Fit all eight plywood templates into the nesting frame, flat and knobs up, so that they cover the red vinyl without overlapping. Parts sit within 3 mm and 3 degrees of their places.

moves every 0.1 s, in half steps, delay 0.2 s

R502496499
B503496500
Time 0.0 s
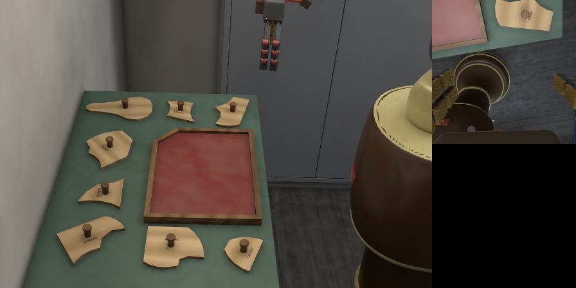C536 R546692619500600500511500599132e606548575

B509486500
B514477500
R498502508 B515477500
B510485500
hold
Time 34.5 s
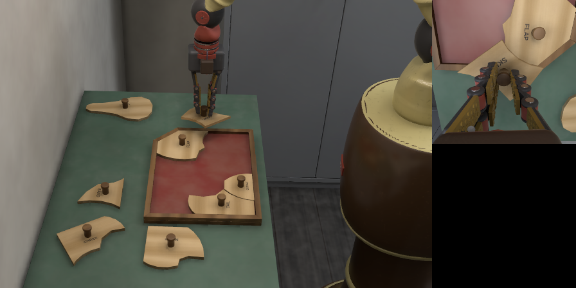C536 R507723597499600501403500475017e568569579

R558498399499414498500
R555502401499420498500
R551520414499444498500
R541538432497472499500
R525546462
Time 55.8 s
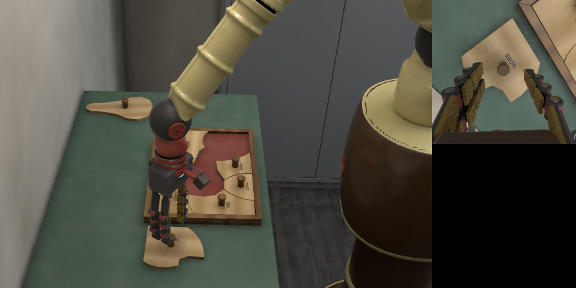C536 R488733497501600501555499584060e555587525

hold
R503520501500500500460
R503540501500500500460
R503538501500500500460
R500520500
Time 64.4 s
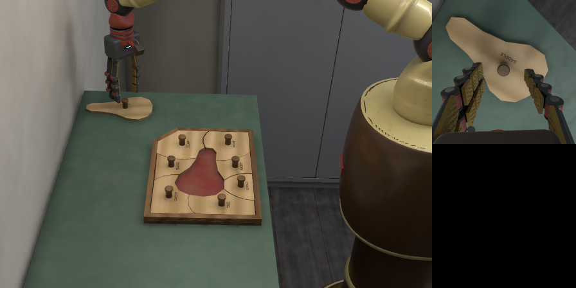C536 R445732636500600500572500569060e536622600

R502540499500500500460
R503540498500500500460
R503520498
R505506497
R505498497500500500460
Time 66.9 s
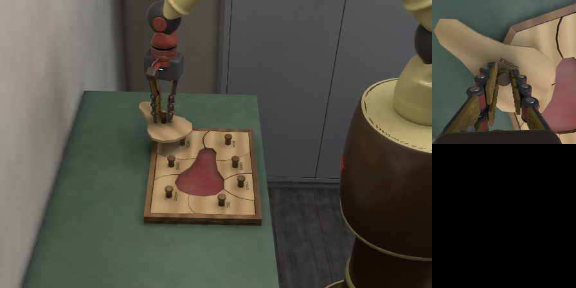C536 R481723587499600501592501461018e556579573

R577498396497568499500
R575500403497558499500
R562520420499536498500
R543540442499516498500
R523546470
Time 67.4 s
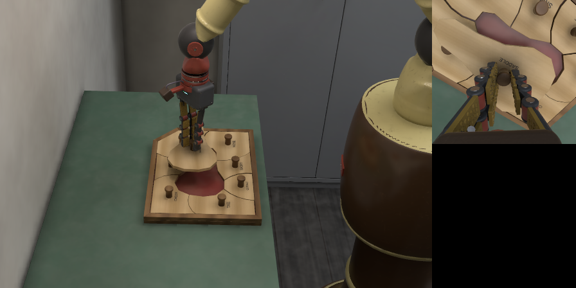C536 R500724560500600501558501419018e564571559

R507536493
R504518502
R502502503498500501500
R503494501
hold
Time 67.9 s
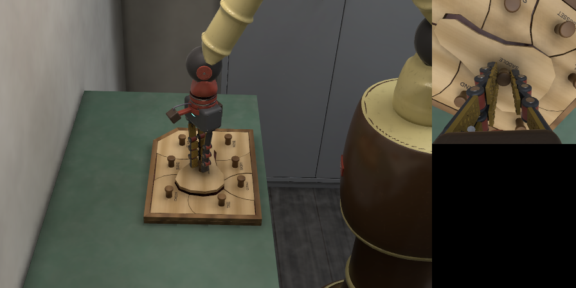C536 R503733556500600500556500417018e561576557

hold
hold
R501498504
R502498506
hold
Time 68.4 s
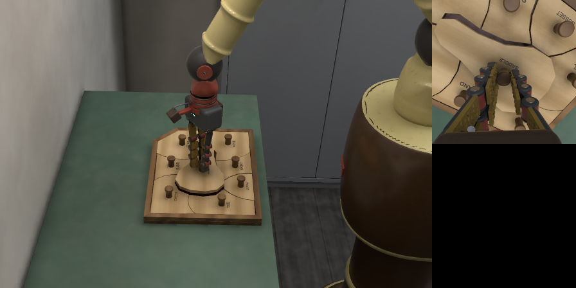C536 R503733556500600500556500417018e561576557

hold
hold
R504496502500506500500
R504496502501510502500
R504500502
R503502501
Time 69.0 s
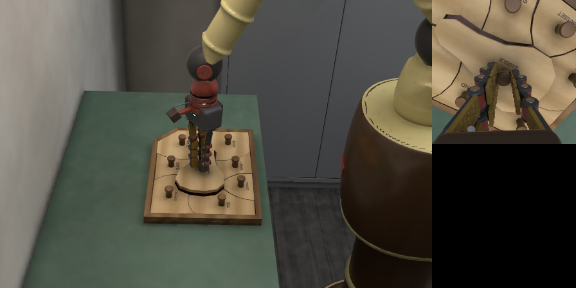C536 R503733556500600500554500416018e561576557

R501504502
R501506502
R502508503
R503506501498500501500
R503506501
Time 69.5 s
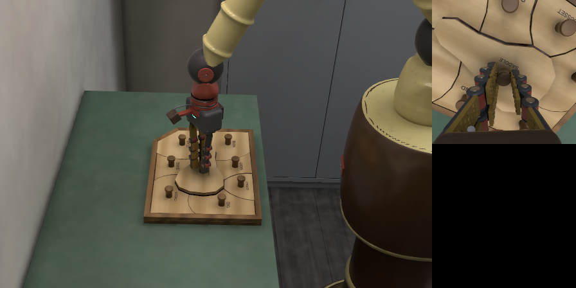C536 R503735556500600501553500415018e560577557

R504506502
hold
R501498502
hold
hold
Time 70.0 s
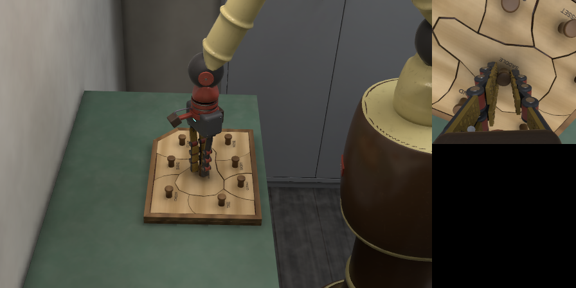C536 R503737556499600500553500415018e559578557

R503498501500500500540
R503498501500500500540
R503498501500500500540
R503498501500500500540
R502496503500500500539
R502496503
hold
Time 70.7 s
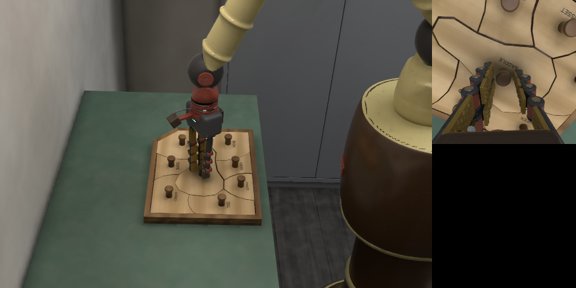C536 R503737556500600500553500415037e559578557

hold
hold
hold
R503492501
R503466501
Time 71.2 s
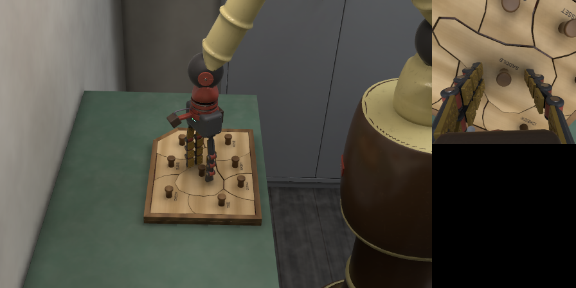C536 R503737556500600500553500415060e559578557

R501434502
R494400502
R490380499
R476372497
R465376494501502497500
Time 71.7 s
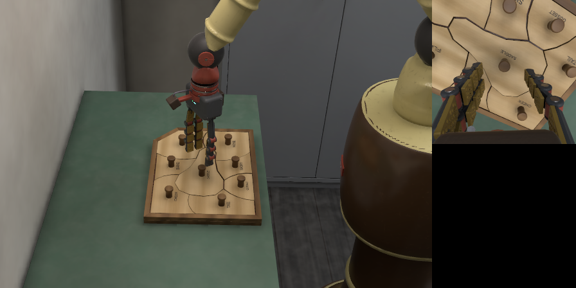C536 R502715556499600500553501415060e569566557

R462388494
R466404496
R476428497
R484450498
R494474499
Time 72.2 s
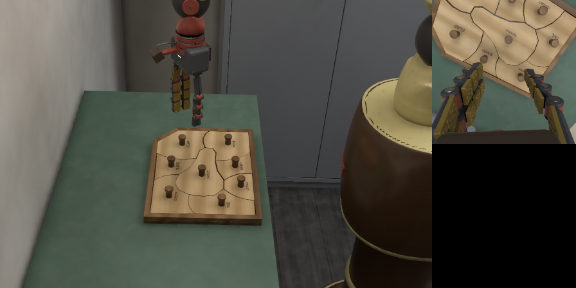C536 R493691554500600500552500414060e577557557

hold
hold
hold
R502496503
hold
Re488496501
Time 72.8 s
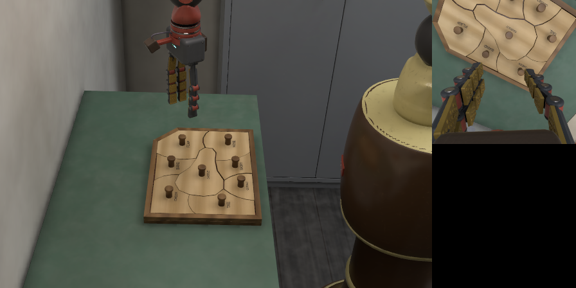C536 R492688554500600500552500414060e577557557

R504496502
hold
hold
hold
hold
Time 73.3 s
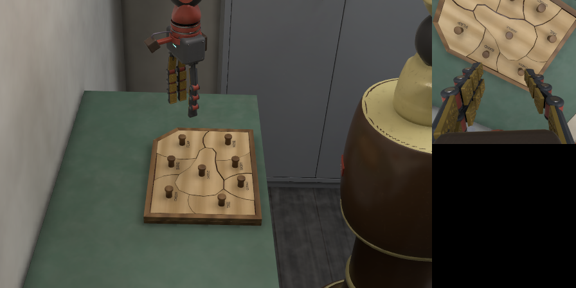C536 R492688554500600500552500414060e577556557

hold
hold
hold
hold
hold
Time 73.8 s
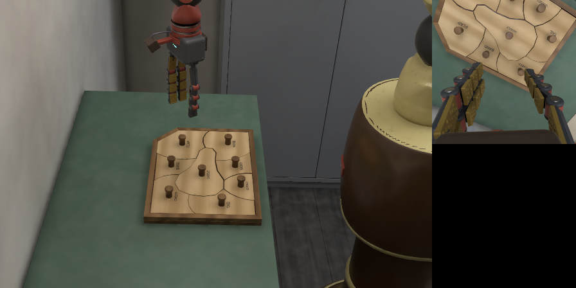C536 R492688554500600500552500414060e577556557

hold
hold
hold
hold
hold
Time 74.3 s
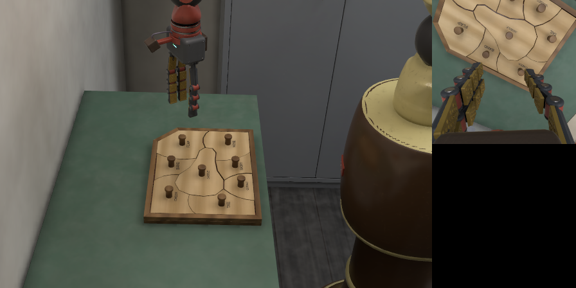C536 R492688554500600500552500414060e577556557

done
